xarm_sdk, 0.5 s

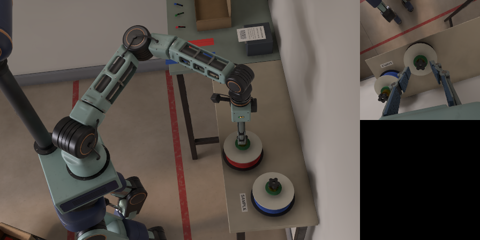R 544 -127 975, 0 0 -100, 45 89 0, 60. Camera 122 -928 2346, 15 56 -81, 90 -41 -12
arm.set_servo_cartesian([543.8, -126.6, 974.7, 179.8, 0.1, 153.5])
arm.set_gripper_position(369)

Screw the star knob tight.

arm.set_servo_cartesian([515.3, -119.7, 1022.6, 179.8, 0.0, 153.5])
